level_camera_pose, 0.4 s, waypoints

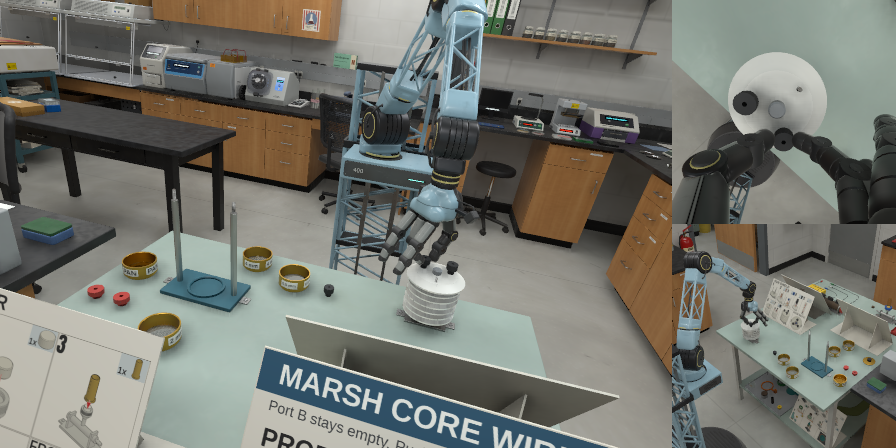R 265 448 829, 0 100 0, -87 0 -49, 19, tips 0 -23 175, 30 109 170, 0 20 177, -30 105 171. Base. Camera 619, 5 43 90, 99 -11 0
R566612457500600500413500451019t500500500i500500500m500500500r500500500 B500500500

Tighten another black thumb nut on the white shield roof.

R566612458500600500402500519020t500499500i500499500m500501499r500503498
